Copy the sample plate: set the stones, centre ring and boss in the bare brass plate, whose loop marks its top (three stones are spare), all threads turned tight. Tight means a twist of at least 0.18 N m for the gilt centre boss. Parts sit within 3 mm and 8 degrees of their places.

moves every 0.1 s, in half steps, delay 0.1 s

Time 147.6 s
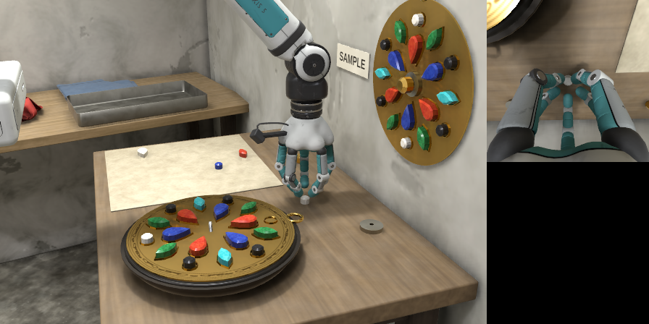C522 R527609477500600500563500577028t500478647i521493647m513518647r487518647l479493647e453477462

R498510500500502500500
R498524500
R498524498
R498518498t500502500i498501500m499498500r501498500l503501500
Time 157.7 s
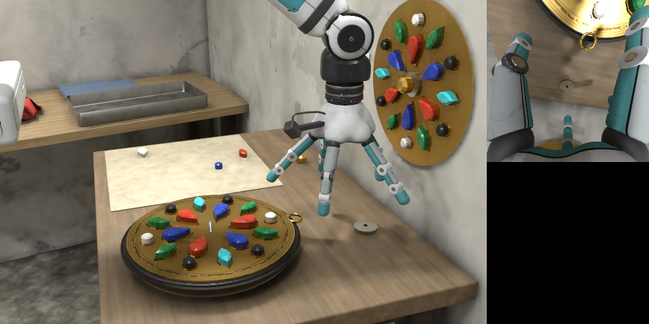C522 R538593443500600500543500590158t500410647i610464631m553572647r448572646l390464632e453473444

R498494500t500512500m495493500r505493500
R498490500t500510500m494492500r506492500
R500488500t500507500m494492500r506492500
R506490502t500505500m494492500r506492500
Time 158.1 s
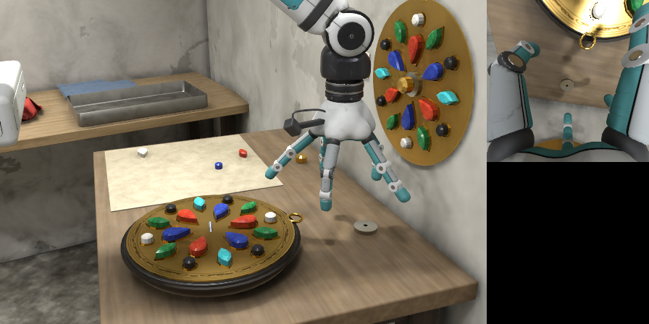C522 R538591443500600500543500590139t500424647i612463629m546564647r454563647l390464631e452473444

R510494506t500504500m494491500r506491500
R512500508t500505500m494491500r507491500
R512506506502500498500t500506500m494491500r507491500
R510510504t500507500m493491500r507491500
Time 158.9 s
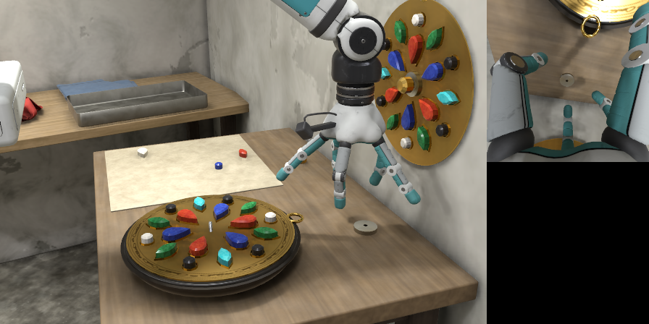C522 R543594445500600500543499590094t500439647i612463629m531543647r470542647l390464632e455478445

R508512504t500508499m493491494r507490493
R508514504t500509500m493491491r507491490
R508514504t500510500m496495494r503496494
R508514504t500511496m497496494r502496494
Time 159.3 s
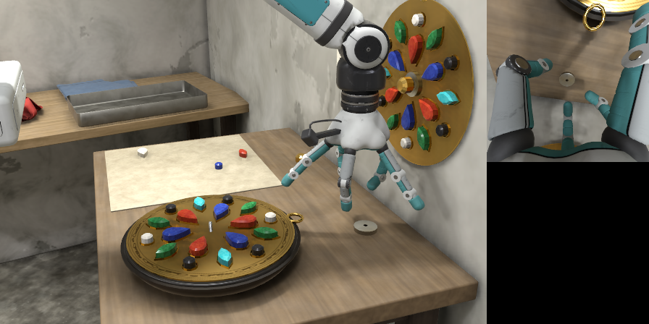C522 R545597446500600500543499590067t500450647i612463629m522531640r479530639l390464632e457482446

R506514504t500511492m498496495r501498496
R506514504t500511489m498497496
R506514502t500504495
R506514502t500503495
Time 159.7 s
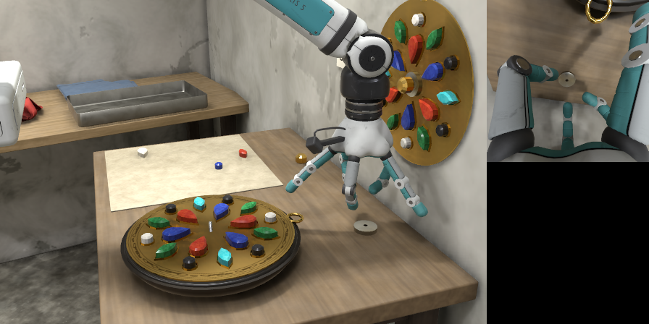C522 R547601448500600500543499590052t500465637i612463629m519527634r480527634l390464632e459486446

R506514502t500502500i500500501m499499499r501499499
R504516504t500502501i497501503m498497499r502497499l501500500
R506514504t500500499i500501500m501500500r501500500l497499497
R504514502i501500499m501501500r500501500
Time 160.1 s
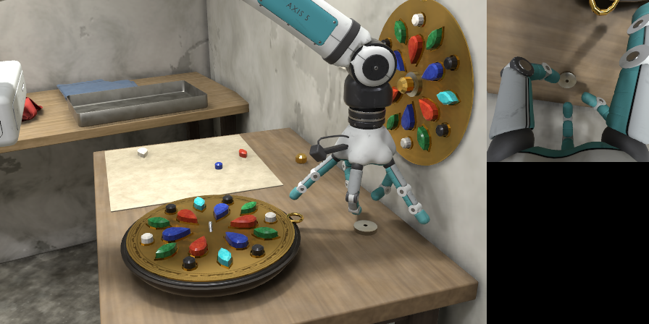C522 R549605448500600500543499590048t500467637i611463630m518525633r481526633l392465633e460490447

R504516502t500500498r499501501l496499496
R504516502l496499496
R502516502
R504514502l498499498
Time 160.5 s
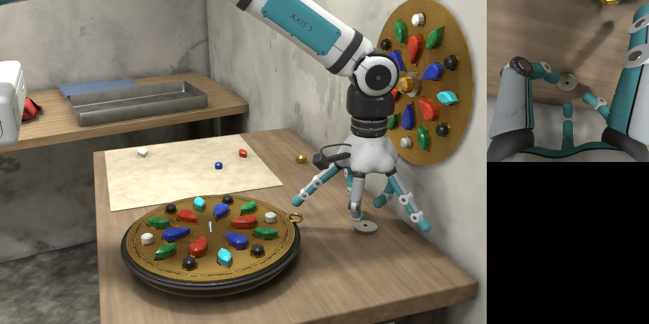C522 R550608449500600500543499590050t500467634i613463629m520526634r481527634l391464632e462494447

R502514502l498499498
R500512500
R500508500l496499496
R498506500
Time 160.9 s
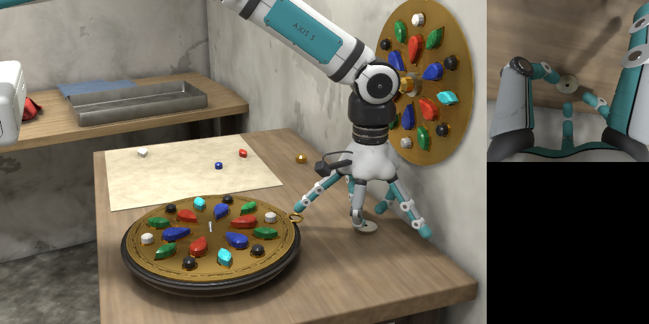C522 R551612449500600500543499590050t500467634i613463629m520527634r480527634l391464632e463497447

hold
R498500500l497499498
hold
Rl497499497
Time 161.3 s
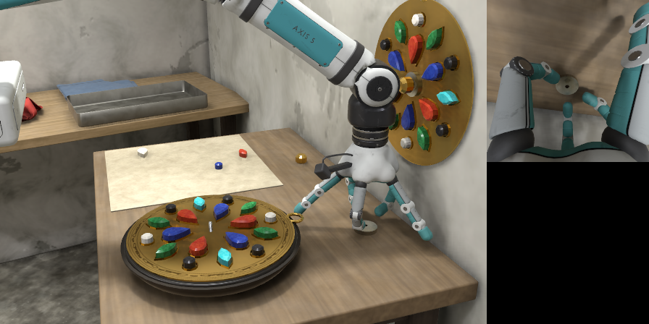C522 R551613449500600500543499590050t500467634i613463629m520527634r480527634l389464631e463498447

hold
R498500500500498500500l499500499
R500510500
R500522500500496500500
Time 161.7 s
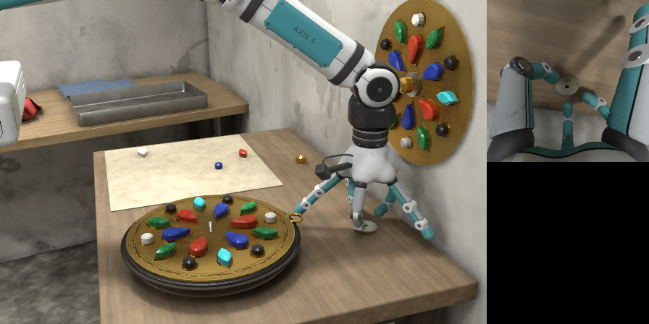C522 R551613449500600500542499591050t500467634i613463629m520527634r480527634l387463629e463498447

R500522498
R500516498t500502498m499499499r501499498
R498508500t500505498m497496499r503496498
R498504500r503496499
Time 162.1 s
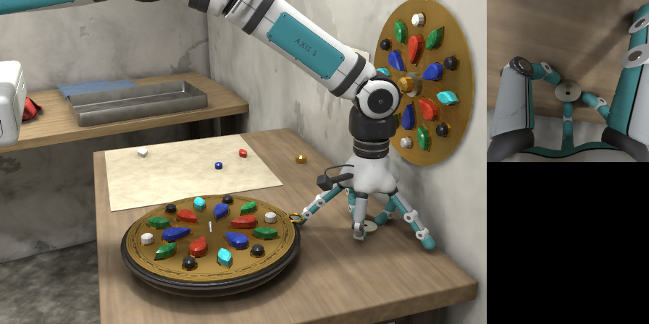C522 R552618449500600500541500591048t500468633i613463629m519526633r481526633l387464629e464502447

R498500500r503496500
Rt500501500m497496500r503496500
Rm497496500r503496500
Rt500496501m497496500r500501500
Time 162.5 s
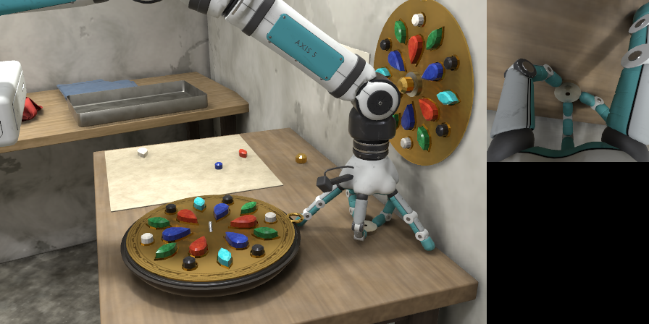C522 R552619449500600500541499591039t500471633i613463629m516522633r484522633l387464629e464503447

R498496500t500502499m499500499r501499499
R498488498t500506498i498501502m499499498r502498498l502501502
R496472498t500508497i494502505m498497497r503496497l506502505
R492448498t500505498
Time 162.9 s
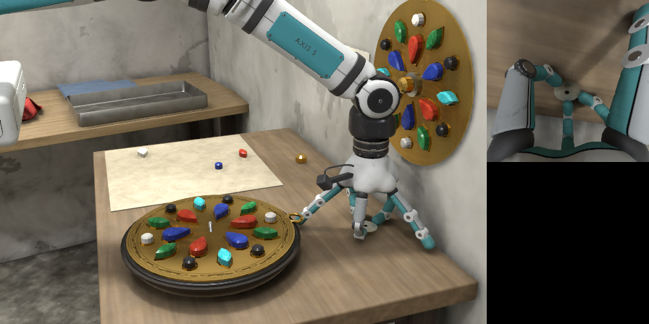C522 R552618449500600500541499591037t500472632i613464629m515521632r485521632l388464629e464502447

R484430498t500504498i494502505r502497498l506502505
R458416491i494502505r502496498l506502505
R430412482t500505497i494502505r503496498l506502505
R407428476t500506497i494502504m497496498l506502504
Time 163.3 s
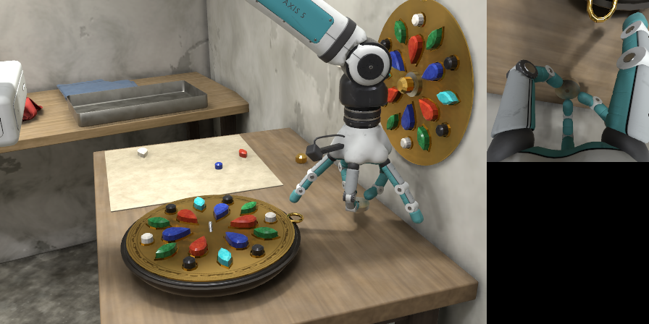C522 R545601448501600500541499591035t500474632i604466636m514520632r485520632l396466636e459487447

R391450474i494502504l507502504
R383470473i493502504l507502504
R381486471498498502500i493502504l507502504
R379500469498484502500i493502504l506502503
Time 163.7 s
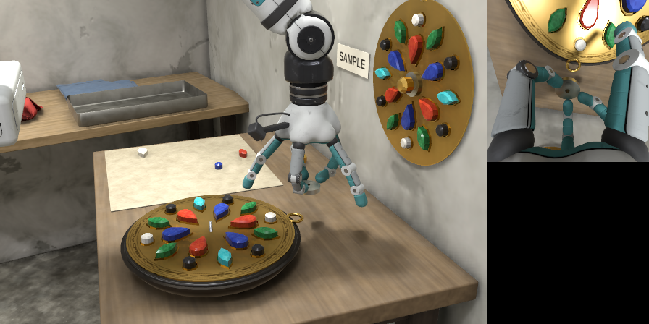C522 R521592442501600500541499591035t500474633i597469641m514521632r485521633l404469641e446463444

R379508471500466502500i493502503l506502503
R385516473500446502500
R393524474500432502500
R412530478500434500500
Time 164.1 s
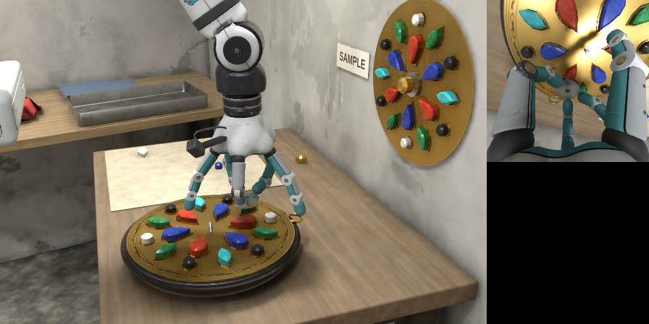C522 R495595435501600500510500600035t500474633i589471645m514521632r485521633l410471644e434452441

R434530485498446500500
R462524491498462502500
R482516496500478502500
R492508498500490500500
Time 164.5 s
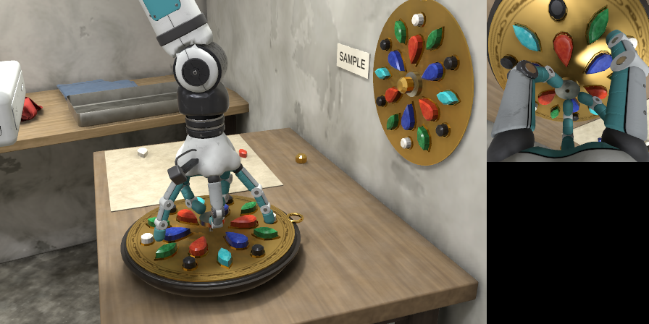C522 R483601432501600500473500596035t500474633i589471645m514521632r485521633l410471645e432450439

hold
hold
hold
R498500500
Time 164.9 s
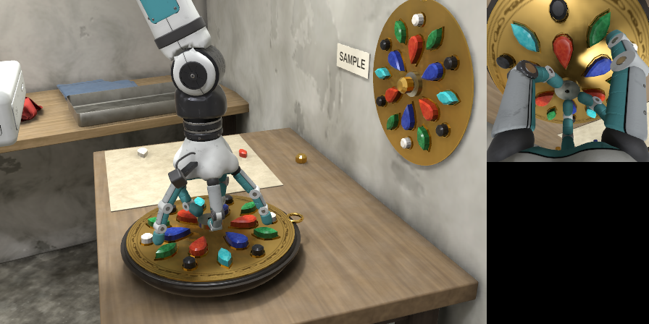C522 R482602432501600500471500596035t500474633i589471645m514521632r485521633l410471645e432451438

hold
hold
R498498500
Rr504495497
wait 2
R498502500
R498506500
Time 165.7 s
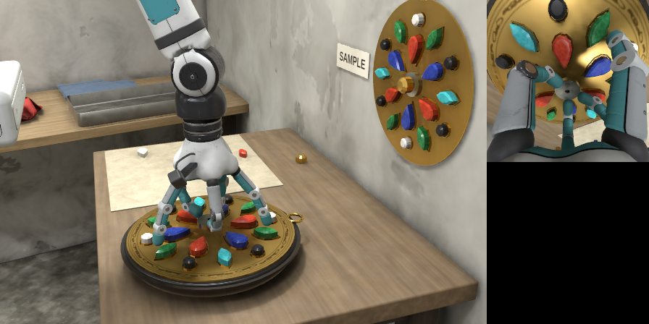C522 R482602432501600500471500596035t500474633i589471645m514521632r485521633l410471645e432451439

R498508500
R498508500t500504497m498497498r503497497
R498506500t500501499m499499499r501499499
Rt500499500m500501500r500501500
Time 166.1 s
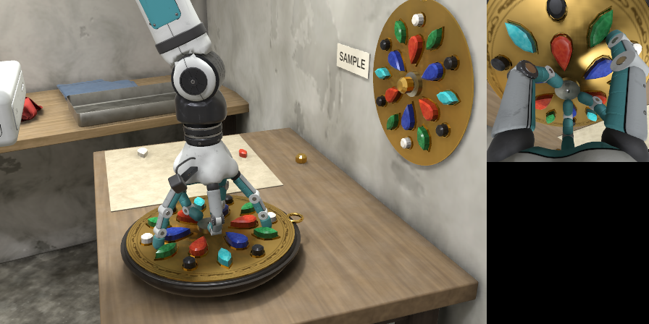C522 R482604432501600500471500596035t500474633i589471645m514521632r485521633l410471645e434452438

Rr499501500
Rt500499500m501501500
Rt500498500m502501500r499501500
Rt500496500i503499499m503503500r498503500l497499499
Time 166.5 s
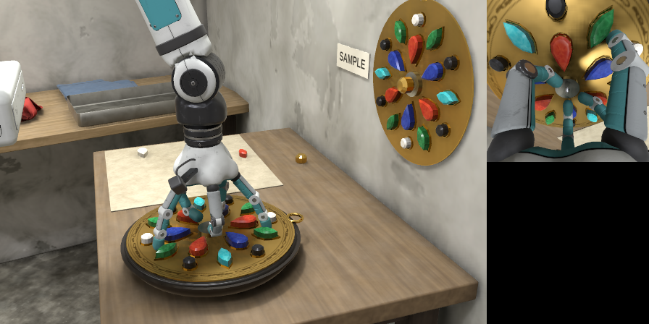C522 R482605432501600500471500596037t500473633i589471645m515521632r484522633l410471645e434452438

Rt500496500i506498497m503504500r497504500l490497495
Rt500497500i515495491l487496492
Ri514496492l487496492
R498492500i515495490m501501500l488496491
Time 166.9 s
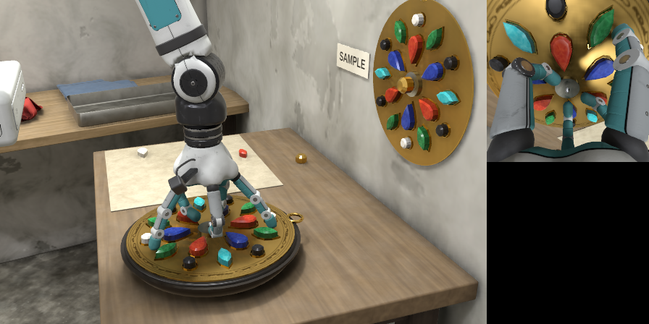C522 R482605432501600500471500596046t500469633i599468640m518525632r482525633l400468639e434452438

R498478500i510497492l491497492
R498462500i507498494
R498452498
R498454498l496498497
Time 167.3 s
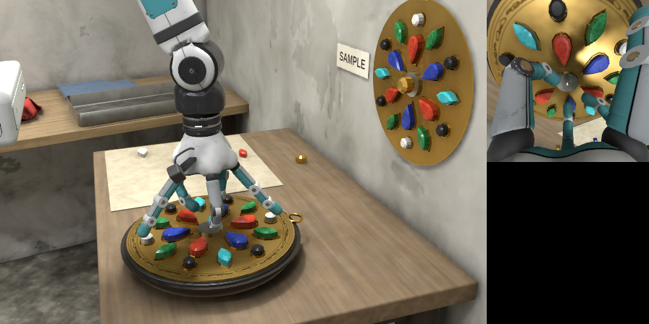C522 R482599432501600500471500596047t500469633i611464631m518526632r482526633l393465634e431449439

R498466500
R500478500l496499496
Rl497499497
hold
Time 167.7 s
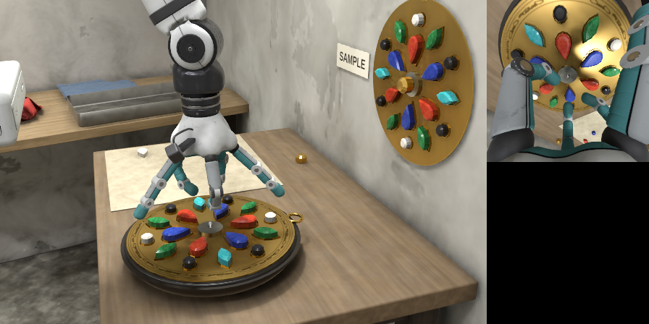C522 R482592432501600500471500596047t500469633i612464630m518526632r482526633l389464631e425445440

hold
Rt500498502i499500501m502502502r499502502l500500501
Rt500486511i493502506m509512511r491512510l507502506
Rt500467515i483505512m521529516r479529515l517506512
Rt500455512i477507515m529540512r471540512l523508515
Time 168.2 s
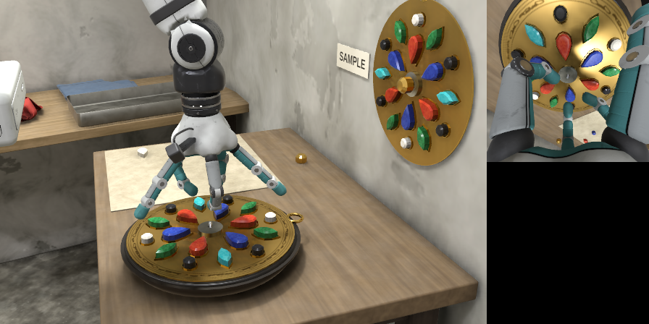C522 R482592432501600500471500596055t500464637i611464631m521529636r479529637l389464631e425445440

Rt500461504i480506511m525535503r475535503l518506510
Rt500473498i488504506l509503503
hold
hold
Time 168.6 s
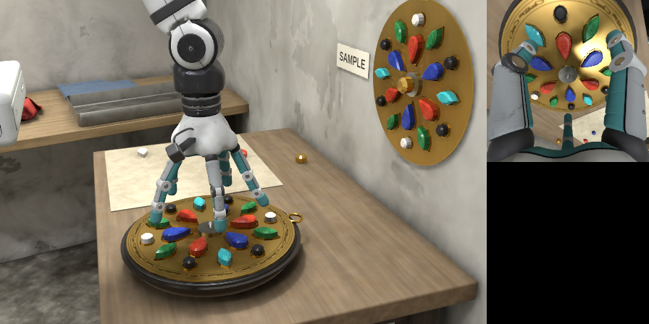C522 R482592432501600500471500596150t500419649i589471645m549568648r451568648l415473649e425445440

hold
Rr499500500
R498496500t500509500i496502500m498497500r502497500l503501500
R498490502t500512500i493503500m496495500r504494500l507502500
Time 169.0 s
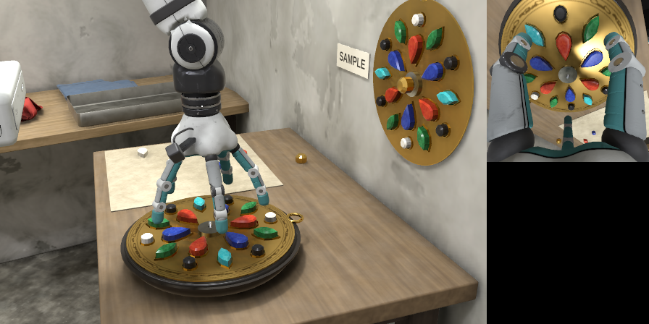C522 R482592432501600500471500596158t500410646i586472646m552573647r448573647l415472647e425445440

R504486510500498500500t500512500i491503500m495493500r506492500l509503500
R509484522500496500500t500508500i490503500m494492500r506492500l510503500
R515486534500492500500t500506500i490503500m494492499r506492500l510503500
R521490546500488500500t500504500i490503500m494492500r506491500l510503500
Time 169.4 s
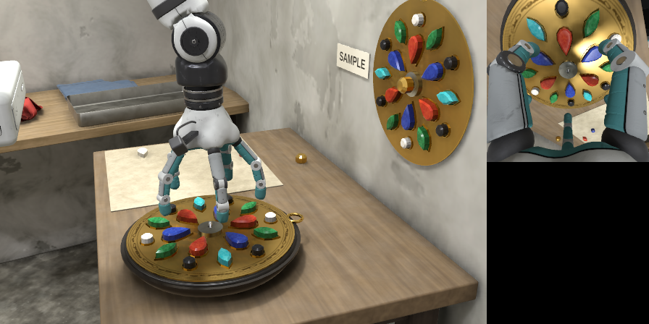C522 R484590435501600500470500595140t500424647i576476647m547565647r454564647l425476647e424445441

R525494553500486500500t500504500i490503500m494492500r506491500l510503500
R525498555502486500500t500505500i489503500m494491500r506491500l510503500
R527498555502486500500t500506500i489504500m494491500r507491500l511503500
R527500555500486500500t500507500i489504500m494491500r507491500l511504500
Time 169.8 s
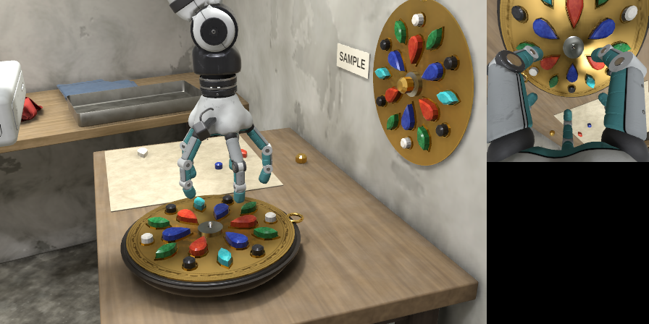C522 R489589446500600500460500592119t500430647i563479647m539554647r461553647l437479647e426446446

R525502555500486500500t500508500i489504500m494491500r507491500l511504500
R525502555502486500500t500508500i489503500m493491500r507491500l511504500
R525502553502486500500t500508500i489503500m493491500r507491500l511503500
R527504553500486500500t500508500i489504500m493491500r507490500l511503500
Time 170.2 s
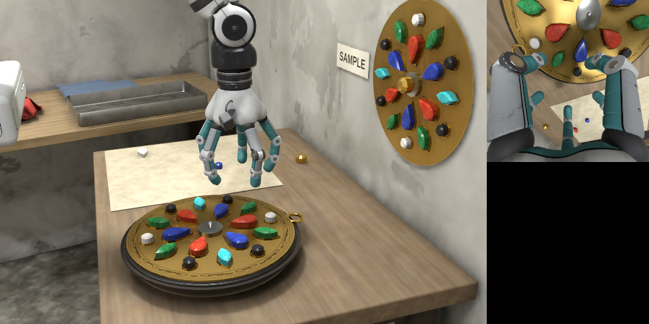C522 R495589459500600500451500587095t500439647i550484647m532544647r469543647l450484647e430449452

R527506555500486500500t500509500i489504500m493490500r507490500l511504500
R525504555502486498500t500510500i488504500m493490500r507490500l511504500
R525504553502486498500t500511500i488504500m493490500r507490500l511504500
R527506553500486500500t500511500i489504500m493491500r507490500l512504500
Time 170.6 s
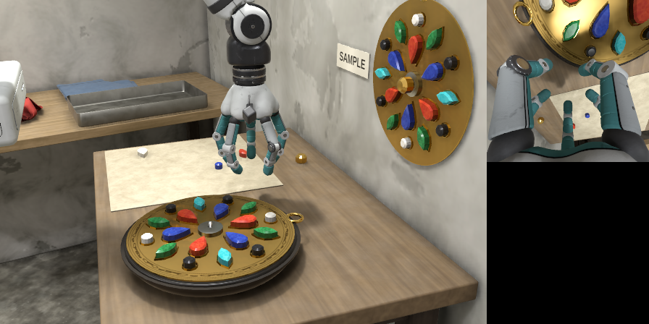C522 R501591472500600500441500581069t500450647i537488647m523532647r478531647l463488647e434453458

R527508555500486500500t500511500i495502500m496495500r504495500l506502500
R527508555502486500500t500511500i495501500m496495500r503496500l506502500
R525506553502486500500t500511500i497501500m497496500
R525506553502486498500t500502499i497501499m498497499r502497499l503501499
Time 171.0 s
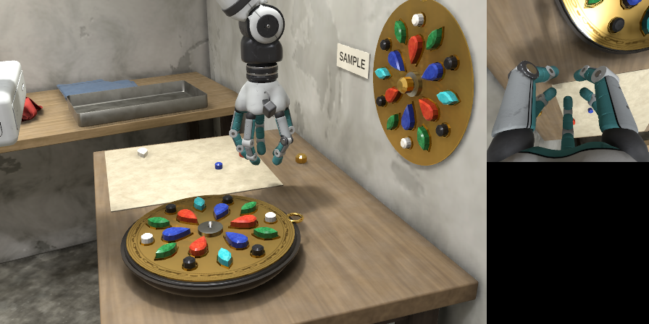C522 R507592483500600500434500575048t500463647i528491647m518525647r483523647l472491647e438458464

R525508553500486498500t500504498i492503497m495493497r505493497l508502497
R525510553500486500500t500503500i499500500m500499500r500499500l501500500
R527510553502486500500
R527510553502486500500t500503501m502502501r498503501l497499501
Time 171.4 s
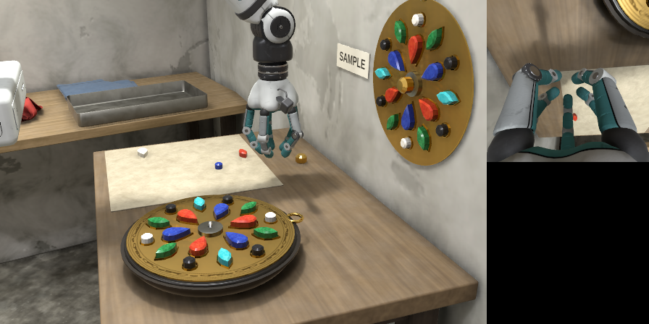C522 R512595495500600500426500567035t500470646i522493645m514519646r487519646l478493646e442464470

R525510553500486498500
R525510551500486498500
R525510553502486500500
R525512551502486500500
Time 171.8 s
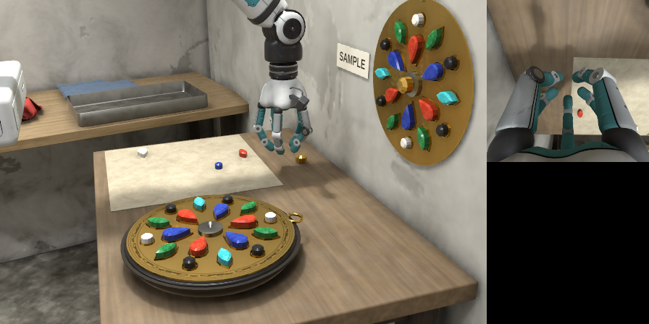C522 R519598509500600500418500557036t500474647i524492647m515521647r485521647l476492647e445472476

R527514551500486498500
R527514551500486498500
R525516551502486500500
R523518549502486500500
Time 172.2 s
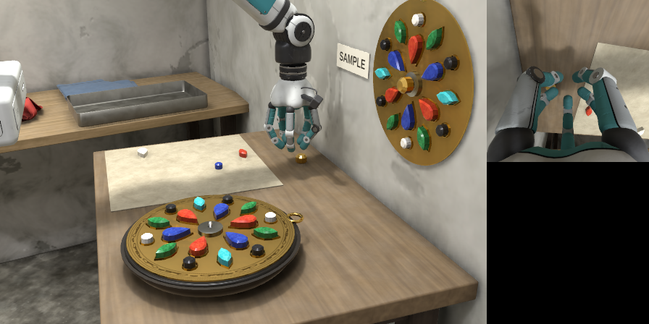C522 R524601520500600500413500549036t500474647i524492647m515521647r485521647l475492647e449482482

R519518540500486500500
R515516530500488500500
R510514520502492498500
R504510508502496498500
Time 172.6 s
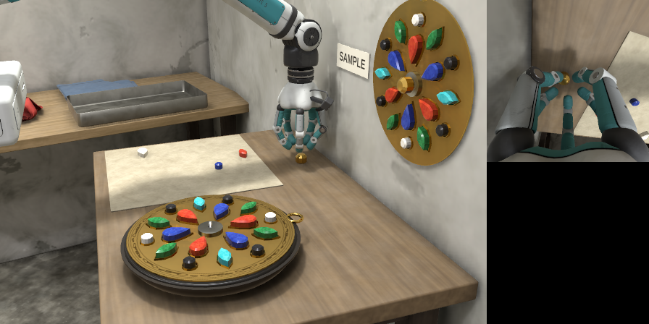C522 R529605530499600499408499539036t500474647i524492647m515521647r485521647l475492647e451494487

R500506500
R500500498500498500500
hold
R498498498
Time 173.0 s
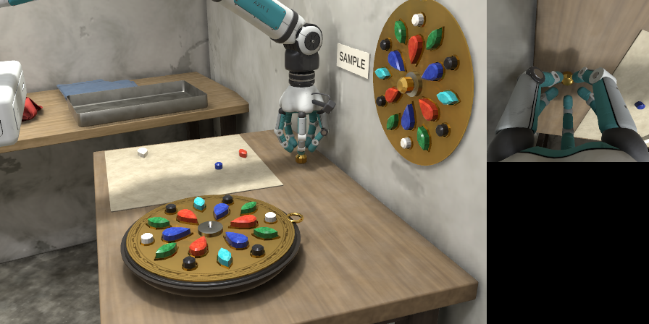C522 R530607532500600500407500536036t500474647i524492647m515521647r485521647l475492647e452497488

hold
hold
hold
R498498496
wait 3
R500514496
R502528494500502498500
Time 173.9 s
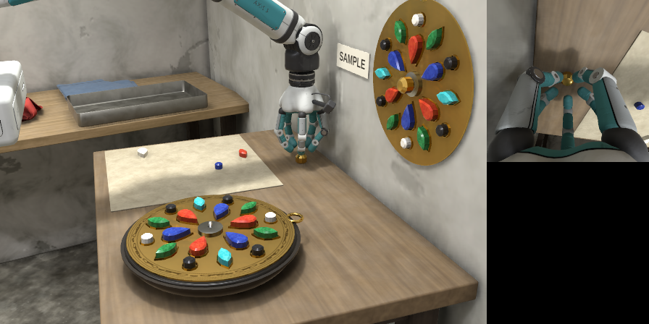C522 R530607532500600500407500536036t500474647i524492647m515521647r485521647l475492647e452497488

R502530494
R500520498t500502500i498501500m499498500r501498500l502501500
R498512498t500505500i495502500m497496500r503496500l505502500
R498504498t500505500r503496500
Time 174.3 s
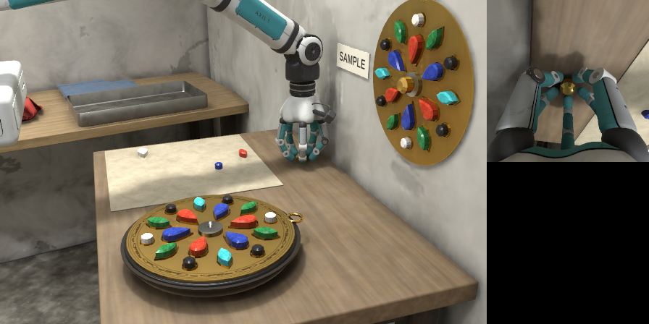C522 R531614532500600500407500537035t500474647i524492647m515520647r485521647l476492647e453501488

Rt500505500i495502500m496496500r503496500l505502500
Rt500505500i495502500m496496500r503495500l505502500
Rt500505500i495502500m496495500r500499500l503501500
Rt500503498i495501497m497496497r503496497l504501497
